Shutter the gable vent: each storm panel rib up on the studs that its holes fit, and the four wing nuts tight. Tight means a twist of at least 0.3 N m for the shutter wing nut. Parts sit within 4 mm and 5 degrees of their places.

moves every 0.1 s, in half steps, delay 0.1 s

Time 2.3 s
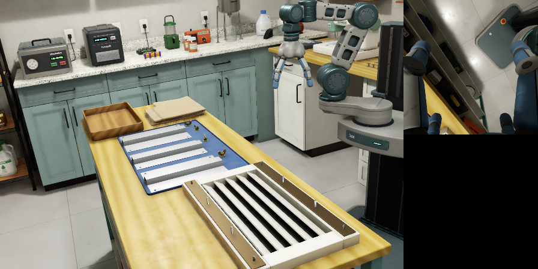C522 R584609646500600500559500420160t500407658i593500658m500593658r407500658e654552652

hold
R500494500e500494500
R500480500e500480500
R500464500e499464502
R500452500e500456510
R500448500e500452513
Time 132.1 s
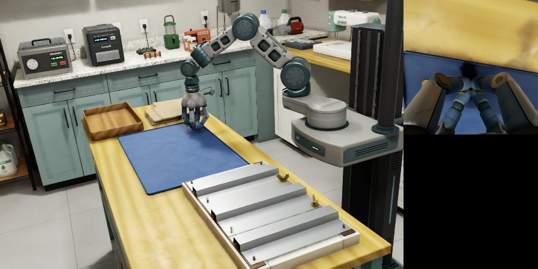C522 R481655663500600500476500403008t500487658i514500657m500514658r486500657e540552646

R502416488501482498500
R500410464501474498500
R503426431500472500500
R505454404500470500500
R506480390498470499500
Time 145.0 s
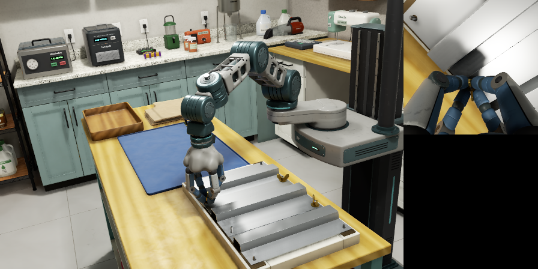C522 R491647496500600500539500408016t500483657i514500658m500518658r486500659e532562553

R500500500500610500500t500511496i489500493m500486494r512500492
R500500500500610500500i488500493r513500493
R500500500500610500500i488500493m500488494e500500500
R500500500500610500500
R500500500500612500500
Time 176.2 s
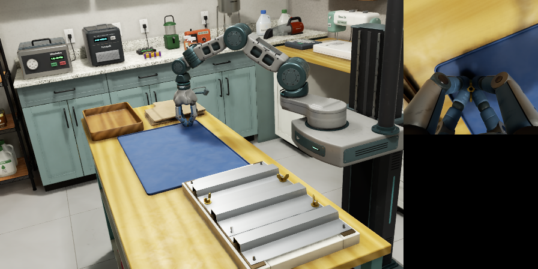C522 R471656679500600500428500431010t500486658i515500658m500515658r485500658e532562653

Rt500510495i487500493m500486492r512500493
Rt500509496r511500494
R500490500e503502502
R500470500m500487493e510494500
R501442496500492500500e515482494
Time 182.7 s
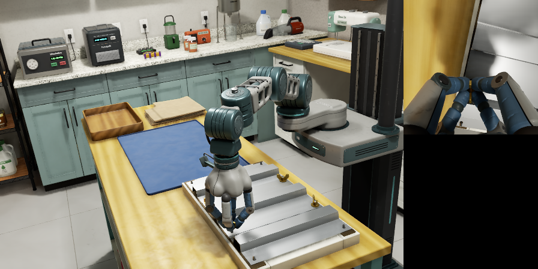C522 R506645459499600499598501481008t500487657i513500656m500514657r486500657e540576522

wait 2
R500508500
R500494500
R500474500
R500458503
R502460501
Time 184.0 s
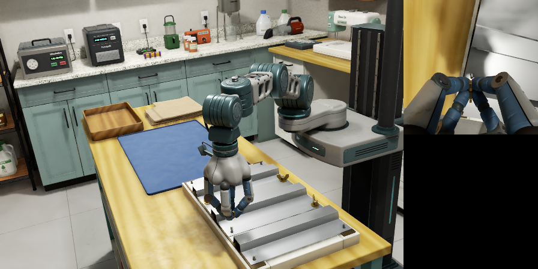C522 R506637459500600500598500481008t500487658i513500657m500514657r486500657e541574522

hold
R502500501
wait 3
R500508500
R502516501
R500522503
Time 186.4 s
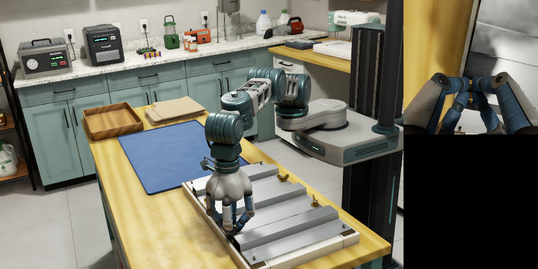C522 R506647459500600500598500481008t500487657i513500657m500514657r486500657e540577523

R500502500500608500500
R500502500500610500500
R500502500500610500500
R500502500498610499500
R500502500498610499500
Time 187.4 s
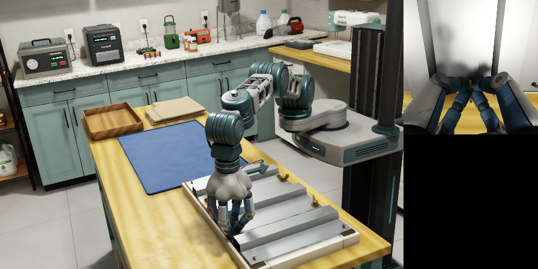C522 R506647459500600500452500413008t500487658i513500657m500514657r486500657e541573521

R497502500498610499500i487501493m501486493r510501495
R497502500498610499500
R499502502500610500500
R499502502500610500500
R499502502500610500500
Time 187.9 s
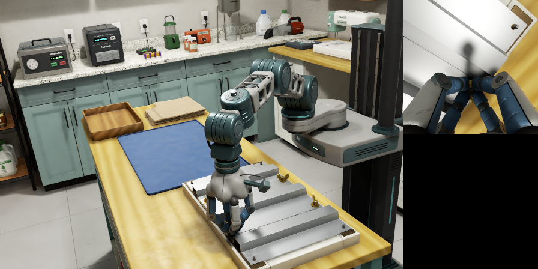C522 R506647459500600500400500492008t500487658i513500657m500514657r486500657e543571520

R499502502500610500500
R499502502500610500500
R499502502500610500500
R499502502500610500500
R499502502500610500500
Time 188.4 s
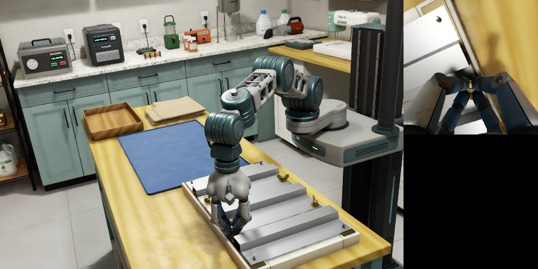C522 R506647459500600500439500579008t500487658i513500657m500514657r486500657e544569519

R499502502500610500500
R499502502500602500500i487501493m501486493r509501496
R500502503500566500500i487501493m501486493r509501496
Ri487501493m501486493r509501496
Ri487501493m501486493r510501495
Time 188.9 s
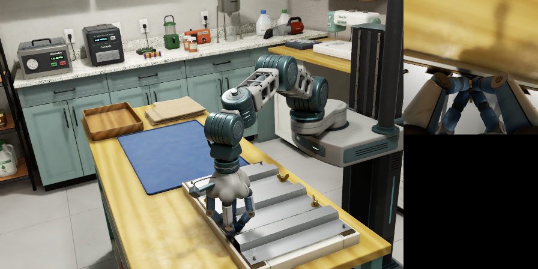C522 R506647459500600499521501598008t500487658i513500657m500514657r486500657e546568517

Ri487501493m501486493r510501495
Ri487501493m501486493r510501495
R500488500501494498500t500504498i493500497m501493497r505500498
R500462500501482498500t500501500i499500500m500500499r499500500
R500452500500456500500t500498500i502500500m500502500r498500500e497492510
R500462503499420502500t500496500i504500500m500504500r496500500e493494512
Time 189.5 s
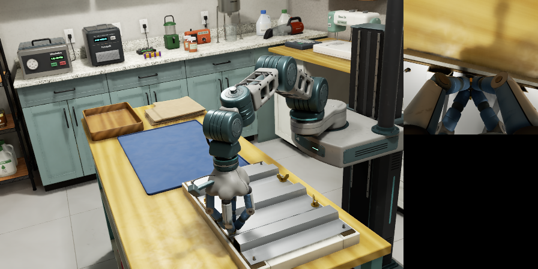C522 R506644459501600500514500599008t500487658i514500658m500514657r485500657e546568517

R500490503500394500500t500492500i506500500m500507501r495500500
R498504499500386500500
R501502498500386500500i504500500m500504500r497500500
R502498501500386500500
R500500500500386500500
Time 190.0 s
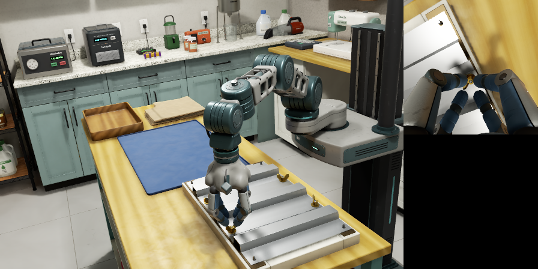C522 R506641459500600500428500569022t500479658i520500657m500520658r480500657e544568520

R499500502500386500500
R499500502500386500500
R499500502500386500500
R500500500500386500500
R500500500500386500500
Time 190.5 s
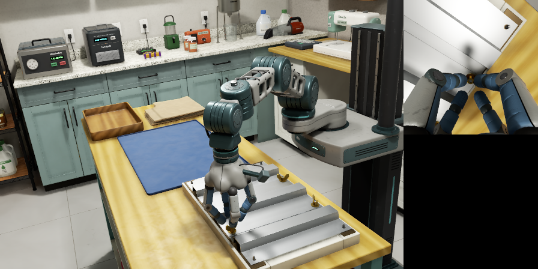C522 R506641459500600500404500473023t500479658i521500657m500521658r480500657e543569521

R500500500500386500500e491516505
R500500500500386500500
R502500501500386500500
R500500500500386500500
R500500500502386501500
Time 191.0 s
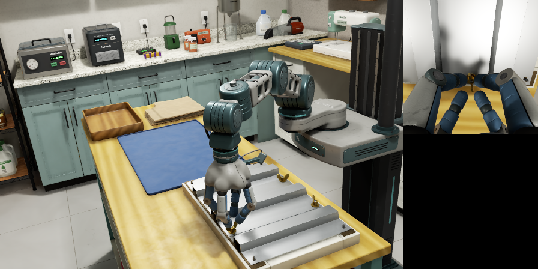C522 R506641459500600500473500404023t500479658i521500657m500521658r480500657e541572522

R500502500502386501500
R500500500500384500500
R500500500500384500500
R500500500500386500500e496512502
R503500500500386500500
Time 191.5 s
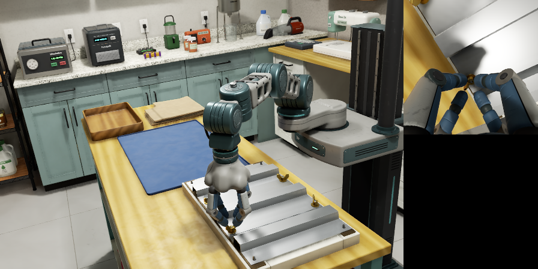C522 R506641459500600500570500428023t500479658i521500657m500521658r480500657e541574522

R500512500500402500500
R499532502500432500500
R500538500500486500500t500506500i496500500m500495500r504500500
R500522500500550500500
R500504500499594502500t500506500m500495500e501498498
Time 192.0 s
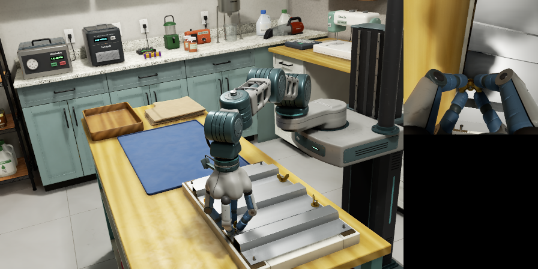C522 R506647459500600500596500473019t500481658i519500657m500519658r481500657e540577522

R500498500500610500500t500506499i496500500m500495500r499500500
R499498502500612500500t500506500i501500500m500495500r499500500
R500500500500610500500t500501500i501500500m500495500
R500500500500610500500t500503498i495500498m500496498r505500498
R500500500500610500500t500506496i490500496m500492495r510500496
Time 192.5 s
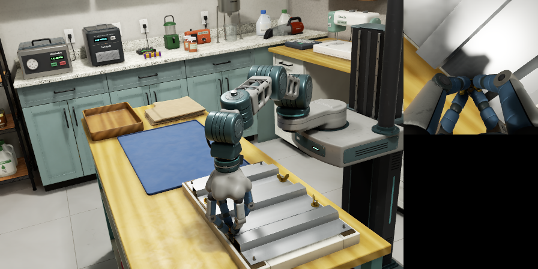C522 R506647459500600500531500405009t500486659i518500658m500514659r481500658e540575522

R500500500500610500500t500509494i486500493m500488492r514500493
R500500500500610500500t500509495i488500494r512500494e500500500
R500500500500612500500
R499498502500612500500i491500496
R500498500500610500500t500508496r509500496
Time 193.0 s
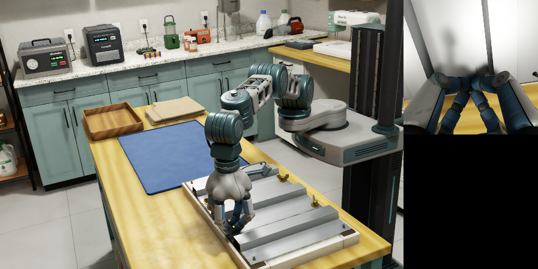C522 R506647459500600500437500422008t500487657i515500656m500514657r485500656e541574521

R500498500500610500500
R499498502500610500500
R499498502500610500500
R499500502500610500500
R499500502499612502500
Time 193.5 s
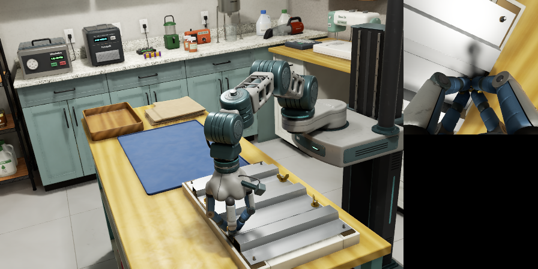C522 R506647459500600500401500510008t500487657i515500657m500514657r485500657e542571520

R500498500499612502500
R499498502500610500500
R499500502500610500500
R500500500500610500500e502498497
R500498500500610500500
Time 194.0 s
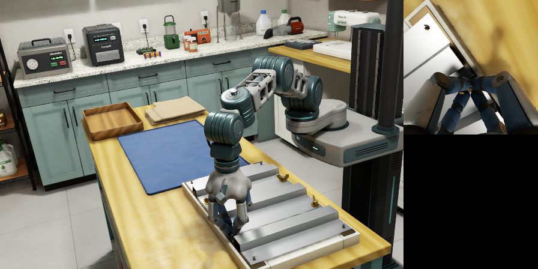C522 R506647459500600500455500589008t500487657i514500657m500514657r485500657e544569519

R499500502500610500500
R502500501500588500500
R502498501500544500500
R499500502500512500500
hold
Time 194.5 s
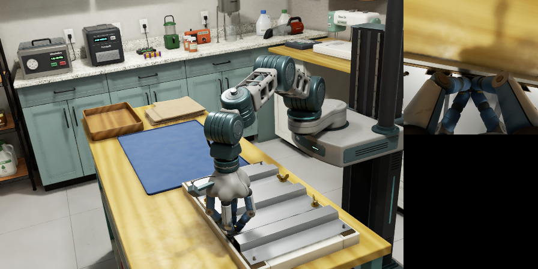C522 R506647459500600500523500597008t500487657i514500657m500514657r485500657e545568518

hold
R500476500500488500500t500506498i494500497m500491496r507500497
R502458501500472500500t500502499i498500499m500497499r502500499
R500460500500438500500t500499500i501500500m500502500r498500500
R500474500500406500500t500496500i504500500m500504500r496500500
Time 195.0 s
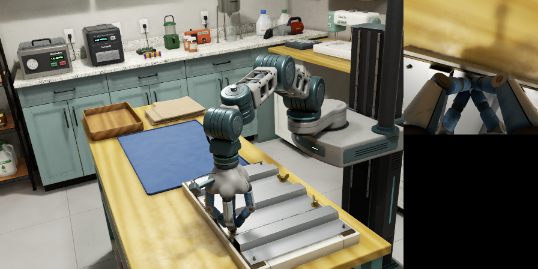C522 R506643459500600500509500600005t500489657i513500656m500512657r486500656e545567519

R500498500500388500500t500492501i506500501m500508501r494500501
R500502500500386500500t500493501i506500501
R500500503500386500500r497500501
R500500500500386500500m500502500
R500502500500386500500t500499500e491512505
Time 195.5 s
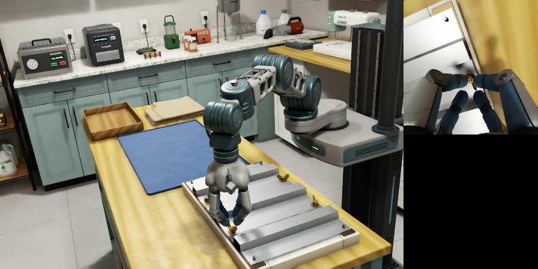C522 R506641459500600500421500562021t500480658i520500657m500520657r480500657e544568520

R502500501500386500500m500501500r499500500
R500500503500386500500
R500500500500384500500
R500500500500384500500
R500500500500386500500
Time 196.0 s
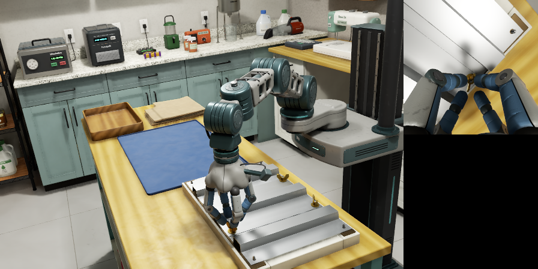C522 R506641459500600500407500463022t500479658i520500657m500521657r479500657e542570521

R500500500500386500500
R500500500500386500500e490518503
R500500500500386500500
R499500502500386500500
R500500500502386501500
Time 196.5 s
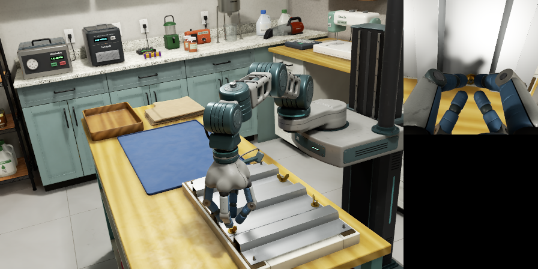C522 R506641459500600500484500401022t500479658i520500657m500521657r479500657e541573522

R501500498502386501500
R500500500500386500500
R500500500500386500500
R500500500500386500500
R500502500500390500500e496512502
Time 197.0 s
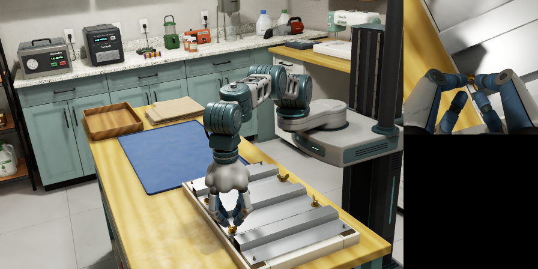C522 R506641459500600500577500436022t500479658i520500657m500521657r479500657e540575522

R499520502500416500500
R500538503500454500500t500505500i495500500m500495500r505500500
R503532500500518500500
R501512498500576500500t500506500i495500500
R500502500500606500500t500501500i495500500m500499500r505500500e501496498
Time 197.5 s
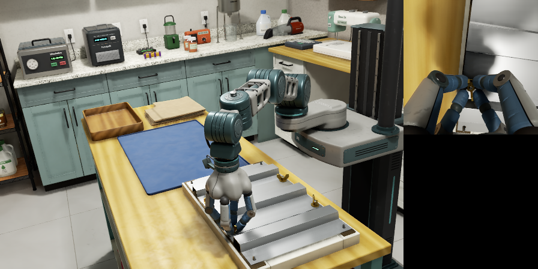C522 R506647459500600500594500465016t500483658i517500657m500518658r483500657e540578523

R500502500500610500500i495500500m500501500r505500500
R500502500500610500500i495500500r505500500
R500500500500610500500t500504499i498500499m500496499r502500499
R500502500500612500500t500507497i493500496m500491496r506500496e501494498
R500502500500612500500t500510495i489500493m500487494r511500493
